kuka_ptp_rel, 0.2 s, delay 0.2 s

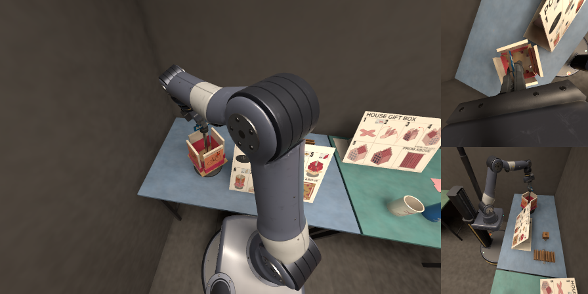R joints -47 33 68 -20 81 -84, 453 313 328, 24 -24 -94, -71 -70 0, 4. Torso joints 555. Base. Head 10 53. Camera 14 167 772, 60 10 -80, 17 -99 0

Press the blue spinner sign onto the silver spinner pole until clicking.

PTP_REL {A1 -0.02, A2 0.33, A3 0.81, A4 0.25, A5 -0.65, A6 0.20}
GRIP(0.0)
